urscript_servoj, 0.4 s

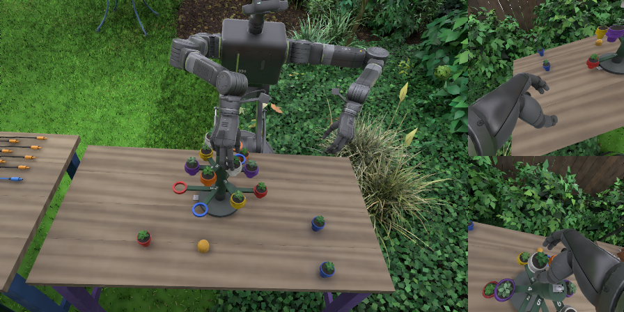R joints 123 12 -101 50 -95 71 -116, 726 -88 319, 7 20 -98, 94 -33 0, 60, tips 15 9 125, 24 84 126, 7 84 126, -10 40 65, -21 39 58. L joints 122 81 -110 115 87 -47 48, 500 300 178, 2 -43 -90, -100 -4 0, 61, tips 15 -9 125, 24 -84 126, 6 -84 126, -10 -40 66, -21 -39 60. Torso joints 176. Base. Camera 1329 -135 998, -67 5 -74, 0 100 7
servoj([2.1413, 0.2130, -1.7596, 0.8753, -1.6652, 1.2344, -2.0323]) # right
rq_move(95) # right
set_thumb([0.015, 0.009, 0.125]) # right
set_index([0.024, 0.084, 0.126]) # right
set_middle([0.007, 0.084, 0.126]) # right
set_ring([-0.010, 0.040, 0.065]) # right
set_little([-0.021, 0.039, 0.058]) # right
servoj([2.1324, 1.4075, -1.9199, 2.0144, 1.5233, -0.8201, 0.8323]) # left
rq_move(94) # left
set_thumb([0.015, -0.009, 0.125]) # left
set_index([0.024, -0.084, 0.126]) # left
set_middle([0.006, -0.084, 0.126]) # left
set_ring([-0.010, -0.040, 0.066]) # left
set_little([-0.021, -0.039, 0.060]) # left
set_torso([0.176])
set_base([0.000, 0.000, 0.0000])

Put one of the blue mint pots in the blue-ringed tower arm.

servoj([2.2220, 0.3774, -1.7382, 0.9932, -1.6346, 1.2921, -2.0975]) # right
rq_move(94) # right
set_index([0.024, 0.085, 0.126]) # right
set_little([-0.021, 0.039, 0.059]) # right
servoj([2.0663, 1.1425, -1.9559, 1.8234, 1.2797, -0.7682, 1.2326]) # left
set_thumb([0.015, -0.008, 0.125]) # left
set_index([0.024, -0.085, 0.126]) # left
set_middle([0.006, -0.085, 0.126]) # left
set_torso([0.175])
set_base([0.000, 0.000, 0.0002])
